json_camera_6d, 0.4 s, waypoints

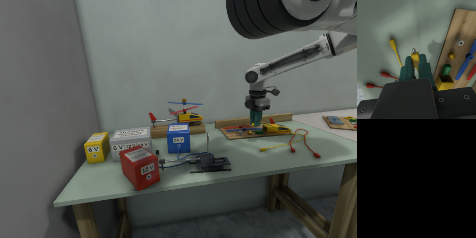R 353 17 773, 10 92 37, -37 -31 87, 12. Base. Camera 369, -6 -96 -28
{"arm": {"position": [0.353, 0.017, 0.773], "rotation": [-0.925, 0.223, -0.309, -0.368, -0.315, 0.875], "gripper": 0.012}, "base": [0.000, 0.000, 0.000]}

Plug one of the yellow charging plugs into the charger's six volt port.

{"arm": {"position": [0.313, -0.124, 0.745], "rotation": [-0.936, 0.293, -0.193, -0.310, -0.434, 0.846], "gripper": 0.000}, "base": [0.000, 0.000, 0.000]}
